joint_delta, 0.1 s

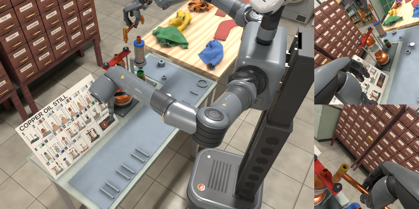R joints 83 55 -57 106 64 -91 69, 628 -92 1202, 0 -1 -100, 100 -7 0, 7, tips 16 35 123, 25 59 124, 6 58 124, -14 42 56. L joints 81 99 -74 103 128 -60 -38, 557 345 1118, 0 0 -100, -58 81 0, 56, tips 17 -11 124, 27 -83 125, 6 -83 125, -13 -40 67. Torso joints 685. Base. Camera 141 992 1956, 22 -63 -74, -95 -32 0

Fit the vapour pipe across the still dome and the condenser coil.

R534414461430459459586493t504529486i499485494m500485493r500500501 L500501500501500500500500t500500500i500500500m500500500r500500499 B500500500
